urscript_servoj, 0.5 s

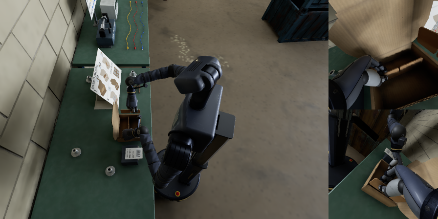R joints 40 39 -55 87 -85 79 97, 440 -141 127, -4 8 -100, -41 91 8, 0, tips 15 40 124, 24 54 125, 6 53 125, -10 43 56, -22 42 51. L joints 4 12 -50 102 -23 -70 85, 434 16 51, 14 -28 -95, -91 -41 -2, 0, tips 16 -41 125, 24 -54 126, 6 -54 125, -10 -43 56, -22 -42 51. Torso joints 923. Base. Camera 98 477 1284, 10 -51 -85, -95 -30 7
servoj([0.6899, 0.6772, -0.9630, 1.5168, -1.4896, 1.3735, 1.6961]) # right
rq_move(255) # right
set_thumb([0.015, 0.040, 0.124]) # right
set_index([0.024, 0.054, 0.125]) # right
set_middle([0.006, 0.053, 0.125]) # right
set_ring([-0.010, 0.043, 0.056]) # right
set_little([-0.022, 0.042, 0.051]) # right
servoj([0.0704, 0.2116, -0.8643, 1.7825, -0.4012, -1.2300, 1.4898]) # left
rq_move(255) # left
set_thumb([0.016, -0.041, 0.125]) # left
set_index([0.024, -0.054, 0.126]) # left
set_middle([0.006, -0.054, 0.125]) # left
set_ring([-0.010, -0.043, 0.056]) # left
set_little([-0.022, -0.042, 0.051]) # left
set_torso([0.923])
set_base([0.000, 0.000, 0.0000])

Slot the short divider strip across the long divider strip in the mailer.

servoj([0.6919, 0.5596, -1.0236, 1.5553, -1.5669, 1.3155, 1.8187]) # right
rq_move(254) # right
set_thumb([0.016, 0.052, 0.120]) # right
set_index([0.023, 0.050, 0.123]) # right
set_middle([0.006, 0.048, 0.123]) # right
set_ring([-0.010, 0.043, 0.055]) # right
set_little([-0.021, 0.042, 0.051]) # right
servoj([0.0696, 0.2125, -0.8633, 1.7794, -0.3977, -1.2253, 1.4916]) # left
set_thumb([0.017, -0.054, 0.120]) # left
set_index([0.022, -0.047, 0.122]) # left
set_middle([0.006, -0.047, 0.122]) # left
set_little([-0.021, -0.042, 0.051]) # left
set_base([0.000, 0.000, -0.0002])
